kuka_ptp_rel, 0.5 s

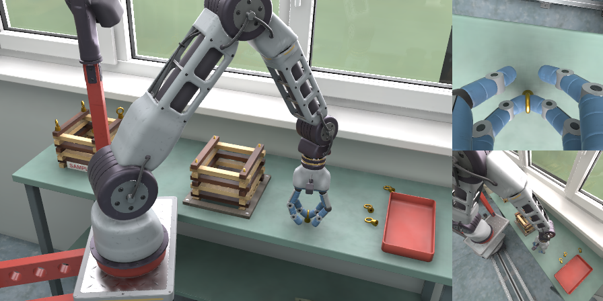R joints -21 33 119 -11 33 -135, 752 141 750, -3 -13 -99, -97 25 0, 23, tips 18 -19 147, 18 20 146, -18 5 144, -18 -5 144. Torso joints 296. Base. Camera 484 -894 1584, 5 86 -52, 100 -5 0

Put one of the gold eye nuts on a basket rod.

PTP_REL {A1 0.00, A2 -1.96, A3 -0.17, A4 0.58, A5 2.09, A6 -0.71}
GRIP(23.1)
